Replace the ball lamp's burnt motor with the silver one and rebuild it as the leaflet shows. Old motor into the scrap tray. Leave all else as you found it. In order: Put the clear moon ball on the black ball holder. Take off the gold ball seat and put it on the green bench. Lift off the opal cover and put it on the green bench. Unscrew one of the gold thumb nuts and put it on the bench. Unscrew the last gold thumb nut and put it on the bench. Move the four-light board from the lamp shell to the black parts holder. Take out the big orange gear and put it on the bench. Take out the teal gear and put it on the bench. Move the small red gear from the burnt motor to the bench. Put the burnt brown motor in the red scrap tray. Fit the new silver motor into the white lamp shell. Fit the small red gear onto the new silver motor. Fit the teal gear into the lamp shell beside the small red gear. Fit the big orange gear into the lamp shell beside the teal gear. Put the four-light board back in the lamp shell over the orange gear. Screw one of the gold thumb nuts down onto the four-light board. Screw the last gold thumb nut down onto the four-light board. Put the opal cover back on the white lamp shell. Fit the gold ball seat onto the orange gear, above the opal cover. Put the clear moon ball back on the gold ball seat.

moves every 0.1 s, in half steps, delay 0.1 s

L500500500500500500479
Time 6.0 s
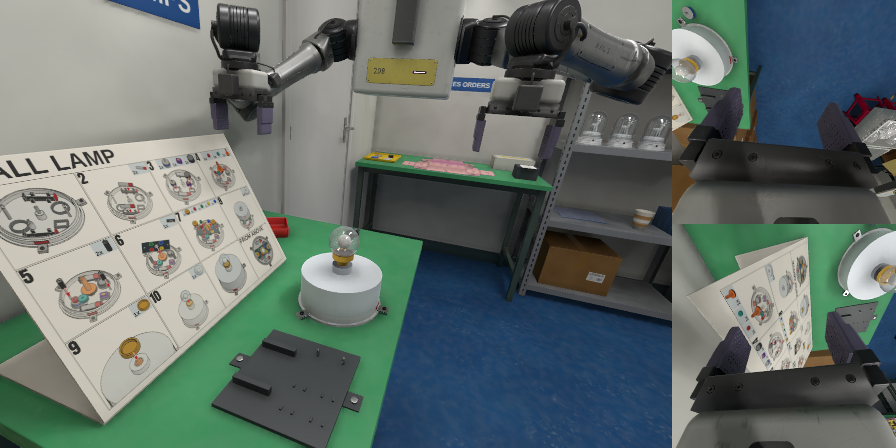C521 R453517419500600500594500465094e438501494 L575515385500600500594500465094e647476424

R507500493498500499500e501496496 L505504506500496500500
R521500481495498496500e498486489 L512508518500490500500
R540500462492496494500e499474477 L524516535500484500500
R557498448489496492500e503464468 L533524551500476500500
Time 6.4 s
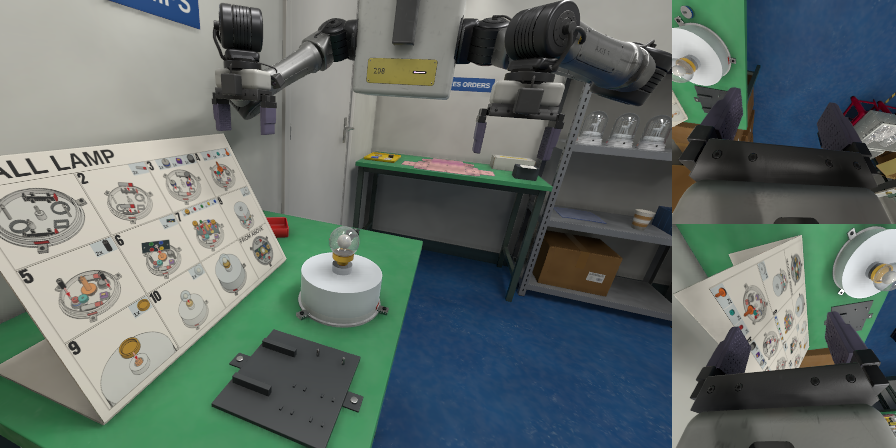C521 R456517416502600498594498466094e438499493 L577516388500600500595500470091e648476424

R572496438487496488500e518470458 L542532562500470500500
R580494434485494487500e537486455 L545534567500468500500
R584492432483494485500e550498455 L547534571502466501500
R588490433482496487500e554500455 L547534571502466501500
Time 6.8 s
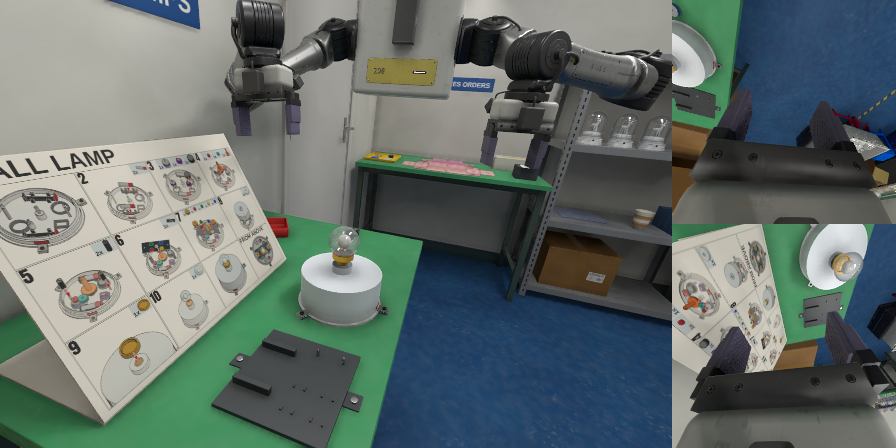C521 R472516403510599488595487471094e442494484 L586523401500600500600500492073e659478432

R587488437484496488500 L547536571500466500500
R588486440484496488500 L547534571501466498500
R588484443484496488500 L545532567501468498500
R590480444484496488500 L540530564502470501500
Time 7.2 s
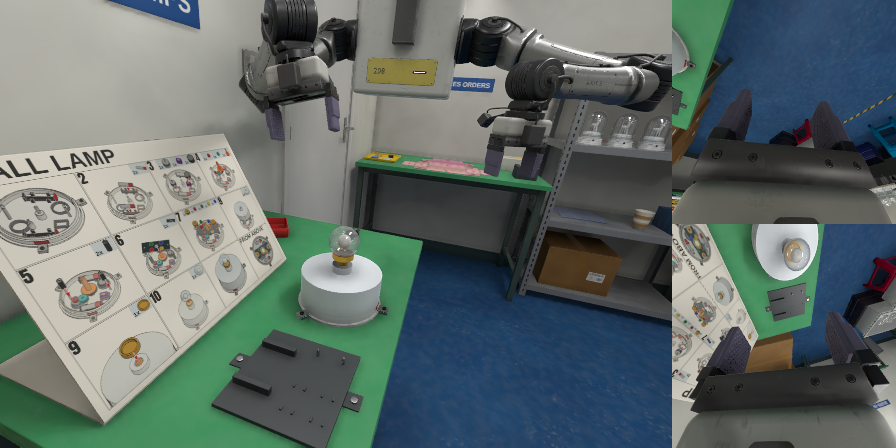C521 R491513390520595477594475476094e454493475 L596530416500600500598500517073e672478442

R589476446483496490500 L533524551502476501500
R590476447483498490500 L524518535500482500500
R592474451484498488500 L513510519500490500500
R593472454484498488500
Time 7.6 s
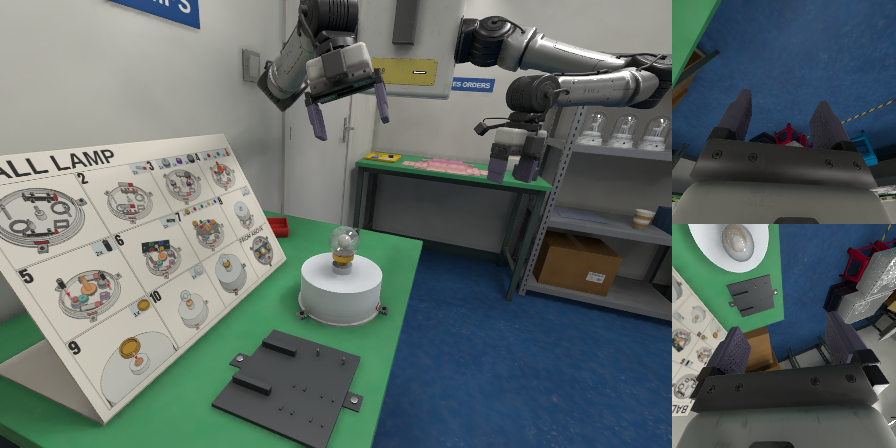C521 R510508378528590467592465481094e467491467 L602535426500600500594500533073e679476449

R592468455483498490500
R592466455480498490500 L498500499500500500500
R588466460480498490500
R583466466483498490500e550474482 L500500500
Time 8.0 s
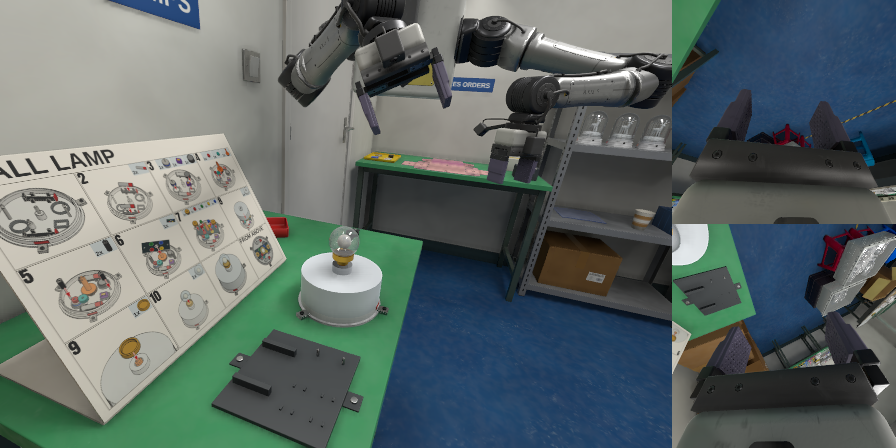C521 R530502368535582456589456488094e481487461 L602535427500600500594500534073e680475450

R567470472486500492500
R547478480489500495500
R525490489
R510496497
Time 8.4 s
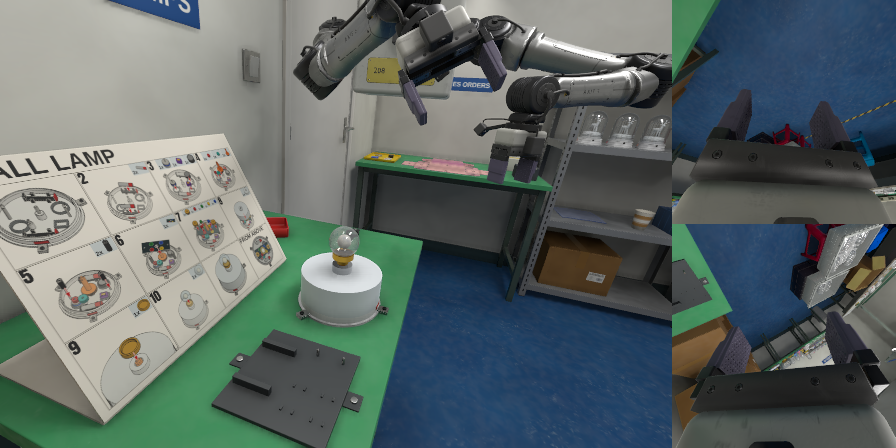C521 R543496363540576449586450493094e490482458 L603535427500600500594500534073e680475450

hold
hold
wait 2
B500500499
B503500493
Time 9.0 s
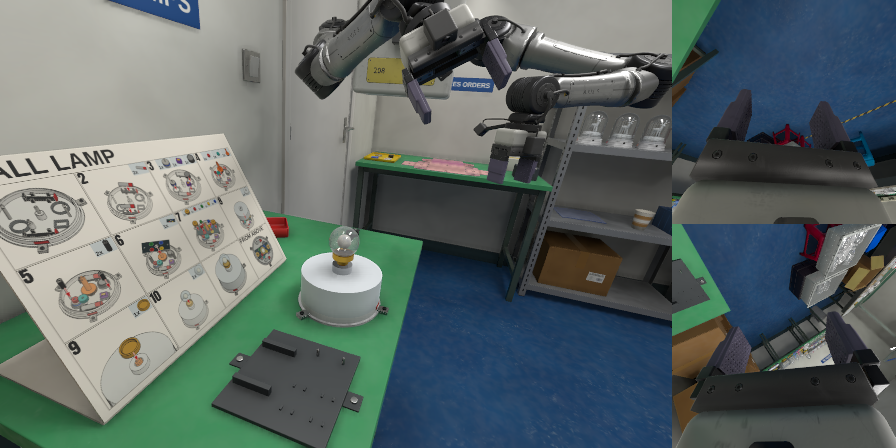C521 R544496363540576449586450493094e491482458 L602535427500600500594500534073e680475450

B507500482
B512500468
B516501456
B520501446
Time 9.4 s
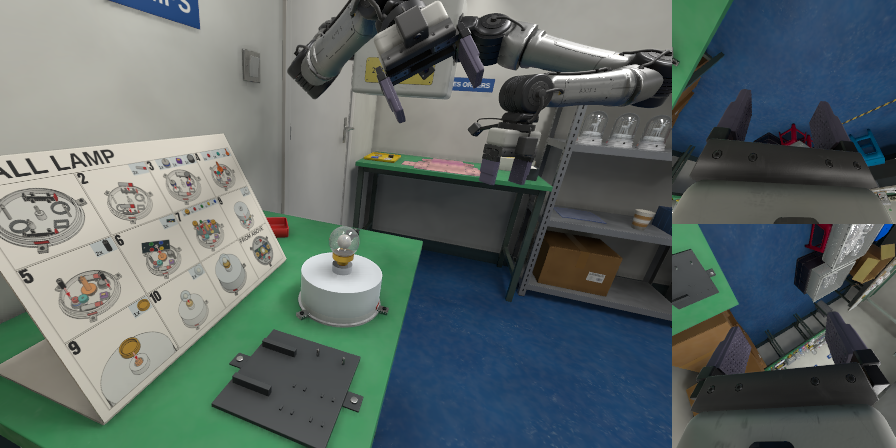C521 R531496361536576446586450487094e487482459 L594535420500600500596500527073e674475441

B524502438
B527504431
B528505426
B529506423
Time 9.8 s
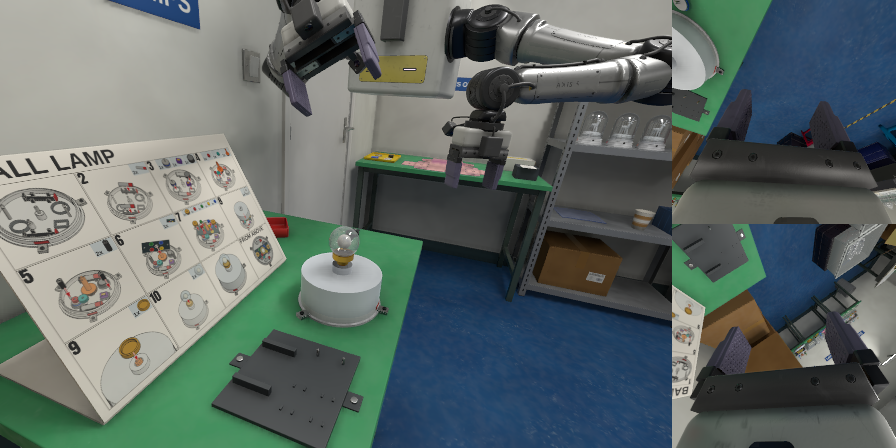C521 R495496358525576440582450471094e471482463 L568535405500600500600500509073e652475412

B529509423
B527511425
B525511428
B523511433
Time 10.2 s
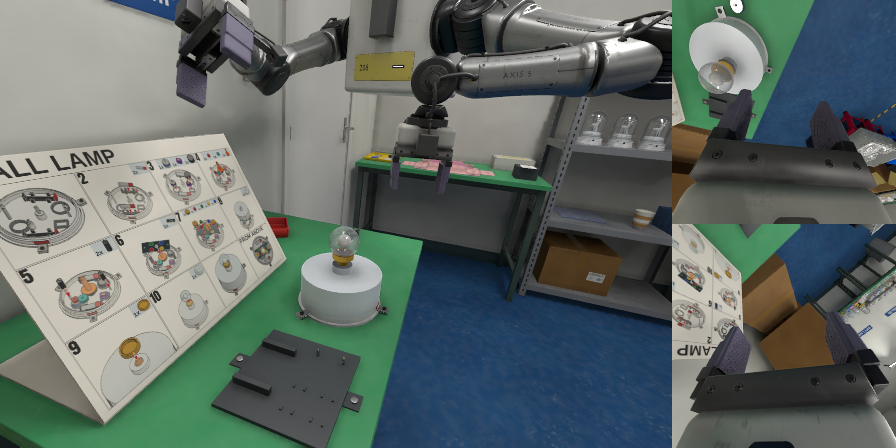C521 R455496363511576436573450454094e455482471 L537535392500600500599500486073e620475380

B520511441
B516510451
B511508463
B507505474
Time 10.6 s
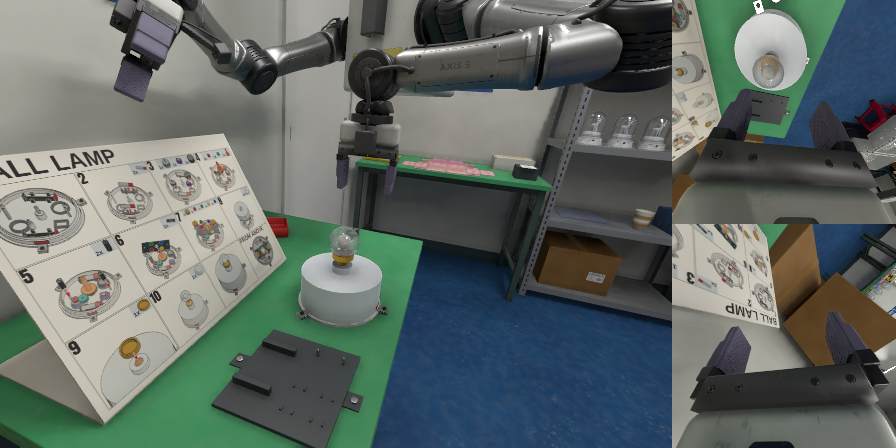C521 R431496371501576435565450443094e446482479 L516535387500600500596500471073e592475360

B504502487
hold
hold
hold
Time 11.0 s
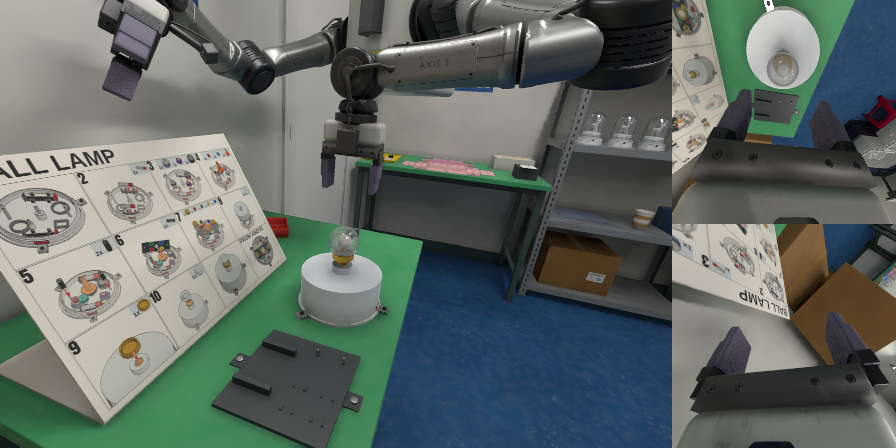C521 R424496375498576435562450440094e444482482 L509535387500600500594500466073e584475355

hold
hold
hold
L496522502
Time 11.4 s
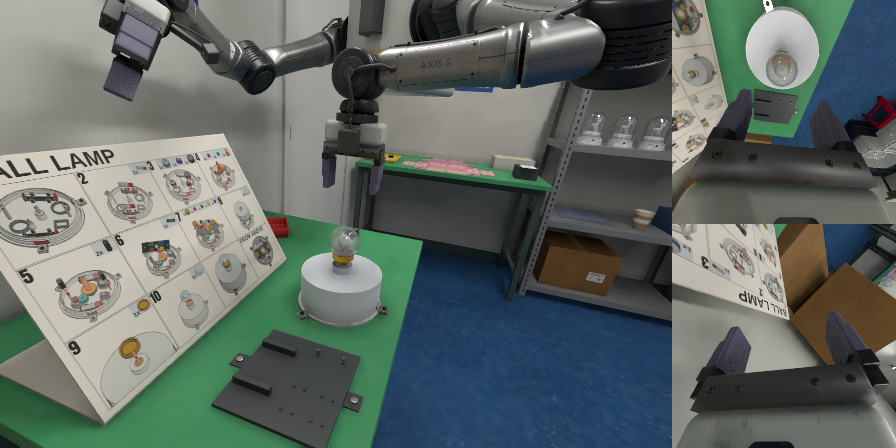C521 R424496375498576435562450440094e444482481 L510535387500600500594500466073e584475356

L492542503500502500500
L494550504
L498548502
L500558500
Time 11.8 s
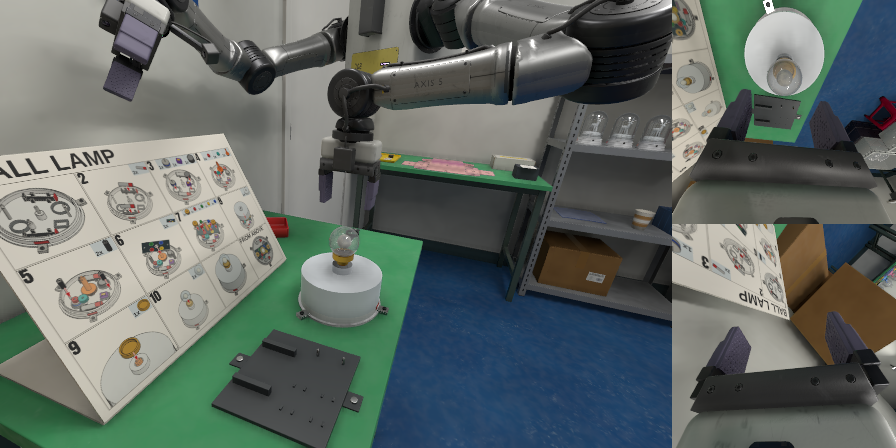C521 R424496375498576435562450440094e444482481 L508543387500600500594500465073e582479356

L500570500
L500572502
L500564500
L500548500
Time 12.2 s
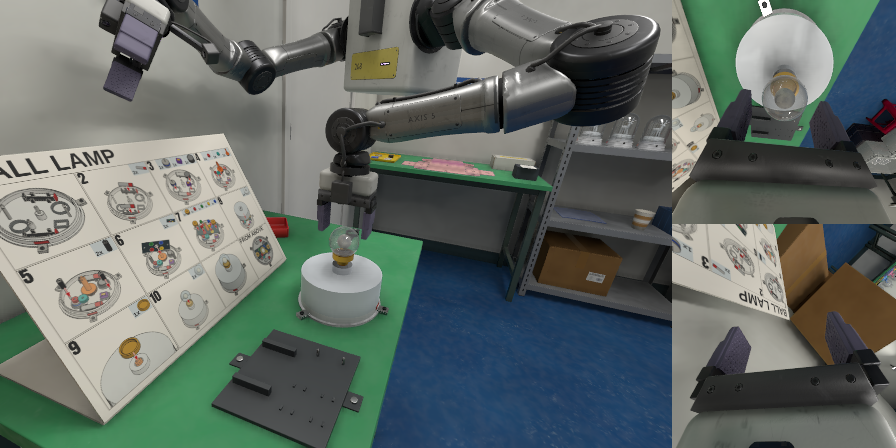C521 R424496375498576435562450440094e444482481 L508558387500600500594500465073e581485358

L500534500
L500522500
L500512500500500500482
hold
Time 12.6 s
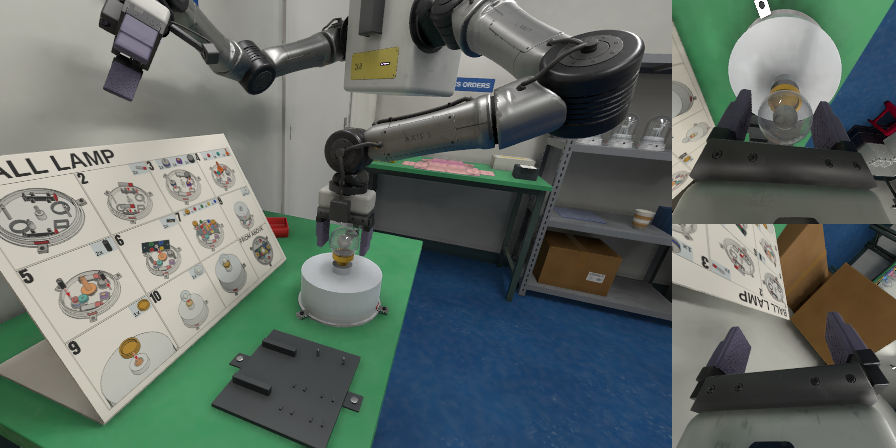C521 R424496375498576435562450440094e444482481 L508565387500600500594500465073e580489360

L500502500
hold
hold
hold
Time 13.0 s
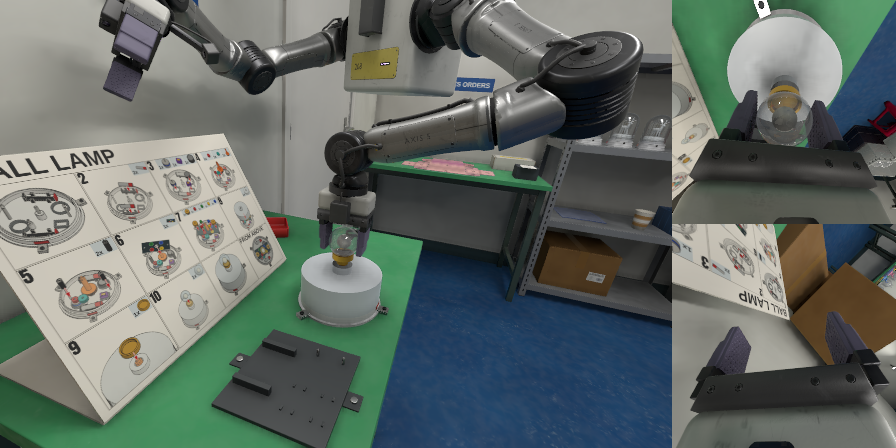C521 R424496375498576435562450440094e444482481 L508565387500600500594500465059e580489360

hold
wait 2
L500486498
L500472502
L503462522
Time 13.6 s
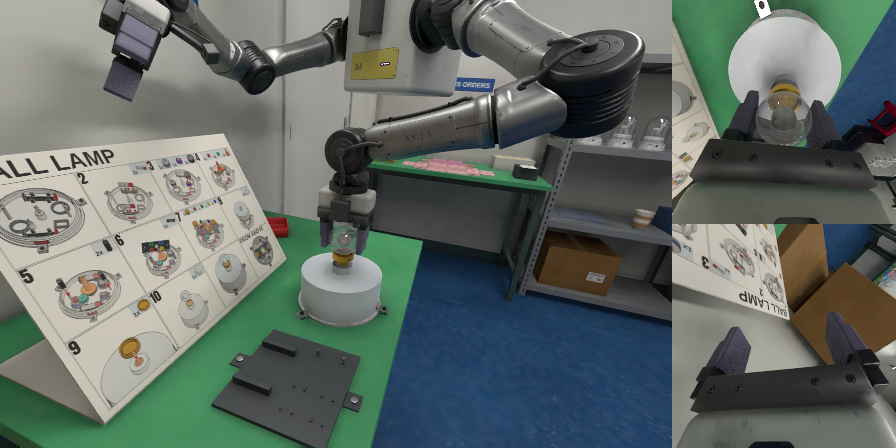C521 R424496375498576435562450440094e444482481 L508563387500600500594500465058e580489360

L507460548
L509484576e486514503
L510512592
L512528599
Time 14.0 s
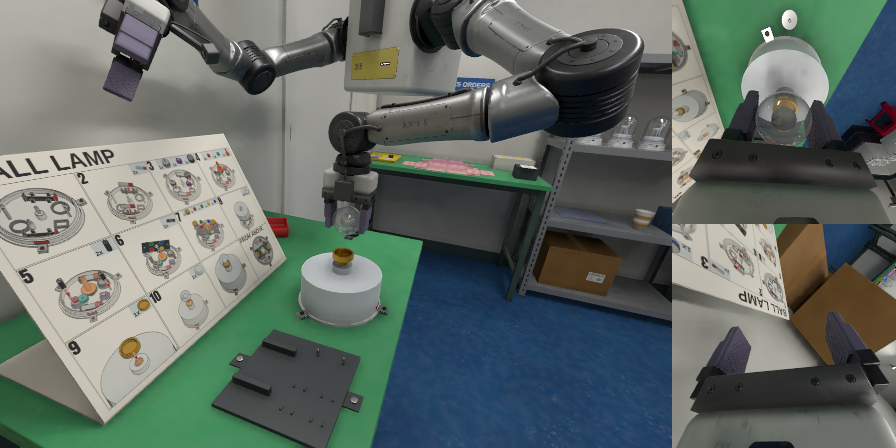C521 R424496375498576435562450440094e444482481 L510558399500600500594500465058e579489359

L514530599
L514528599
L512528597
L512528599
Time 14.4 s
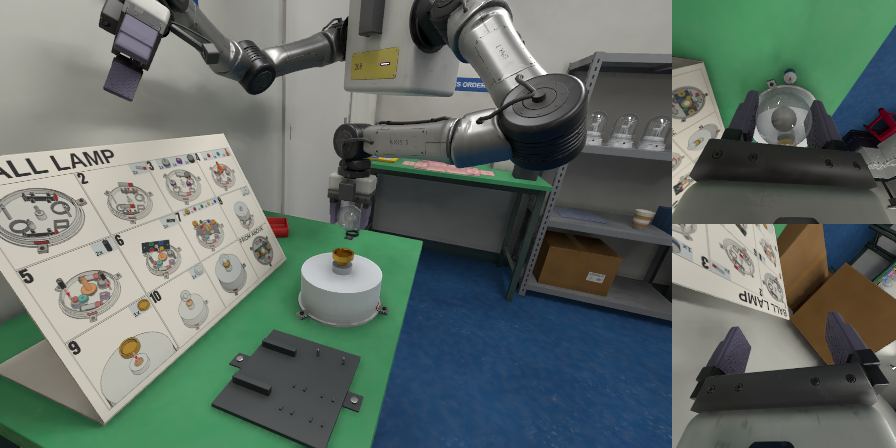C521 R424496375498576435562450440094e444482481 L513564420500600500594500465058e573501365

L512528599e467564548
L514526597e467562552
L512526595e472562558
L514528597e474562566
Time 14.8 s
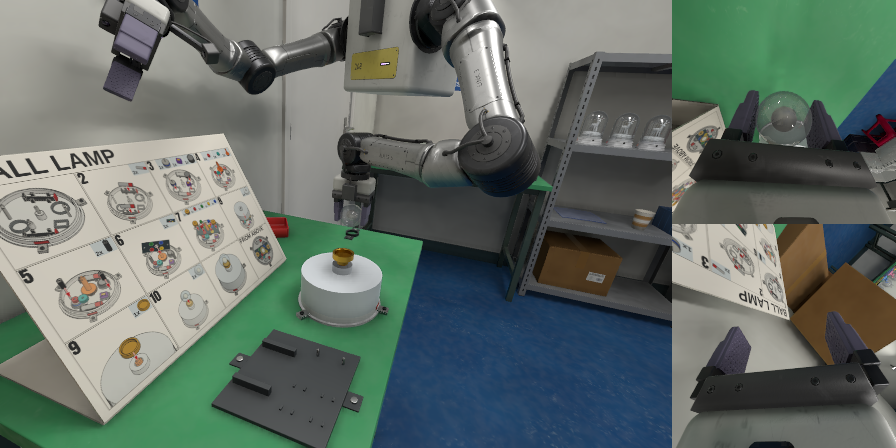C521 R424496375498576435562450440094e444482481 L516570441500600500594500465058e567516376

L512528599e477560572
L512526599e479556574
L514526595e481550575
L511524583e484540565
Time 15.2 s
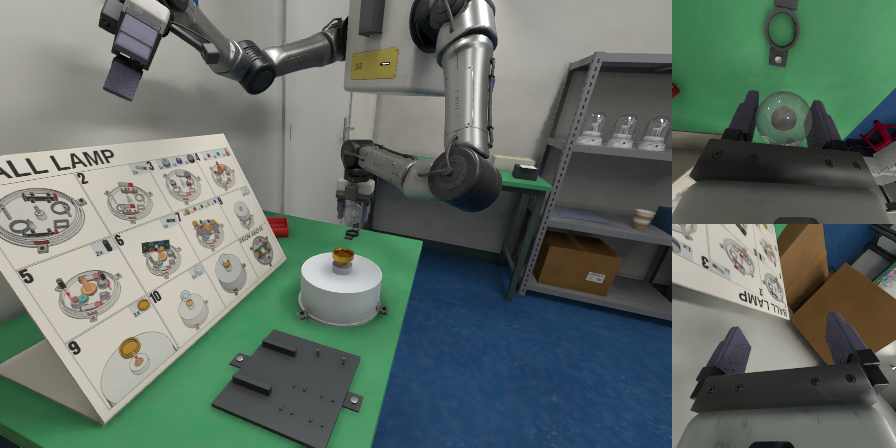C521 R424496375498576435562450440094e444482481 L518576463500600500594500466058e561529391

L508518566
L505510542
L503506522
L503502510
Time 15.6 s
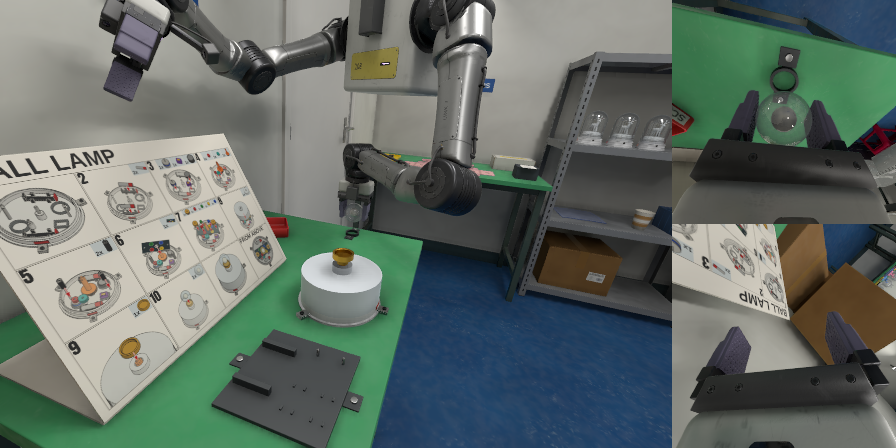C521 R424496375498576435562450440094e444482481 L520580475500600500594500465058e559535403

hold
hold
L500500500
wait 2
L500516500
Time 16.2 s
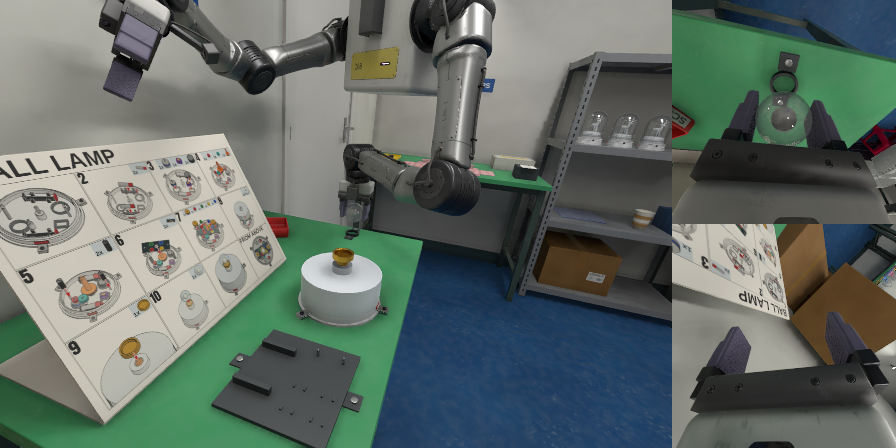C521 R424496375498576435562450440094e444482481 L520580476500600500594500465058e559536404

L500534500
L502540502
L500538500e500502502
L500528500e496500500
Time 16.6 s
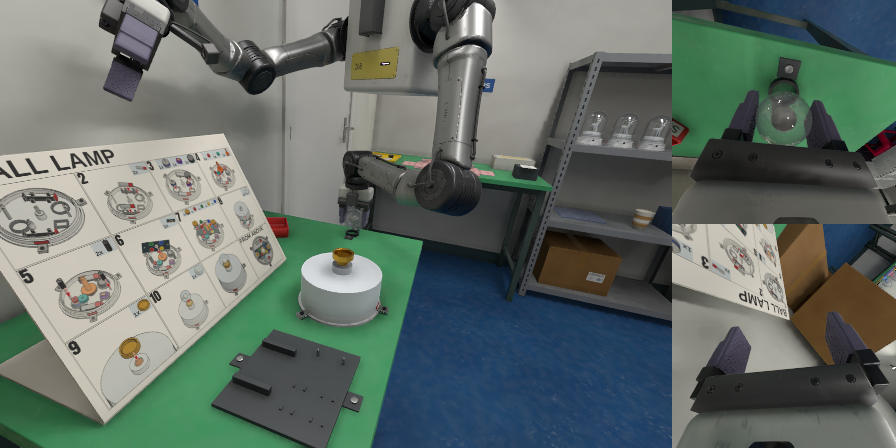C521 R424496375498576435562450440094e444482481 L520586476500600500594500465058e560536405

L498518498500500500517
hold
L500500500
hold
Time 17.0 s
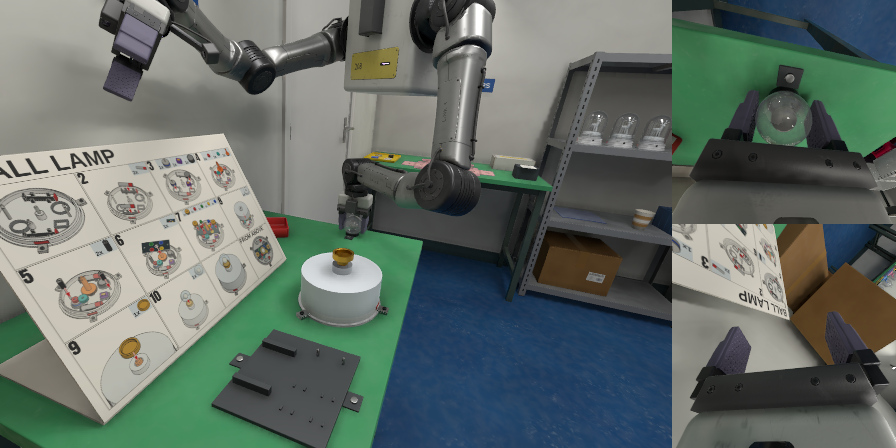C521 R424496375498576435562450440094e444482481 L520590476500600500594500465059e559537405

hold
hold
hold
hold
L500482500
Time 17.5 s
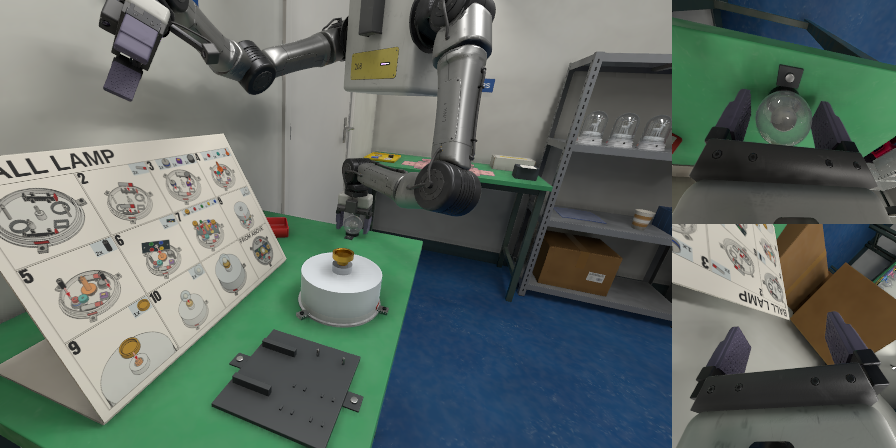C521 R424496375498576435562450440094e444482481 L520590476500600500594500465075e559537405

L500460500
L500438500
L500428496498500500477e490496493
L497428478e489488479
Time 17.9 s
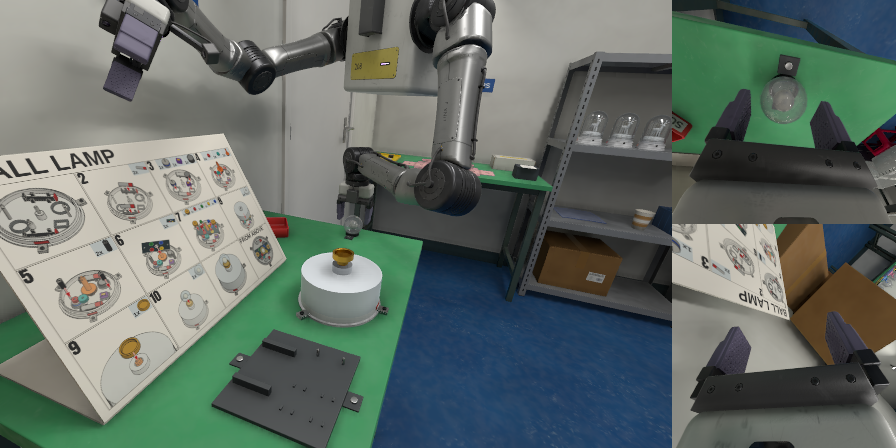C521 R424496375498576435562450440094e444482481 L520580476500600500594500465075e559536404

L493436454500500500500e495480460
L489456425e508466437
L488476407e519454423
L487486399e525446420
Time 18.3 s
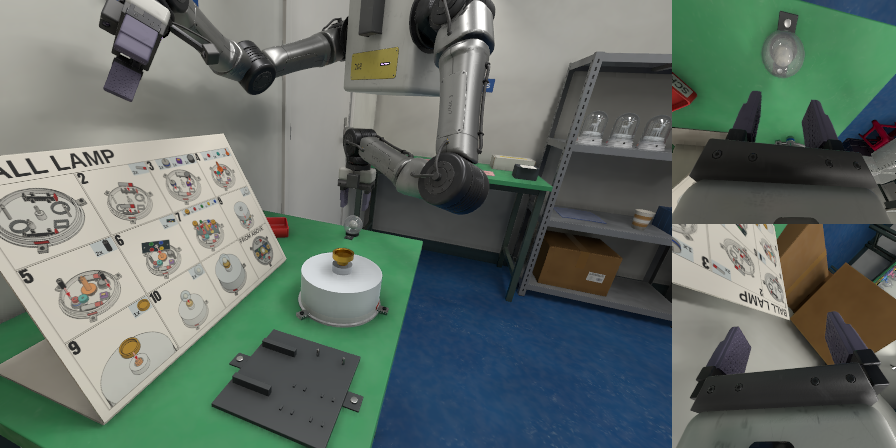C521 R424496375498576435562450440094e444482481 L519569464500600500594500465052e559532396

L487486399e529442422
L487486399e531438428
L485486399e532434434
L485486399e532432440
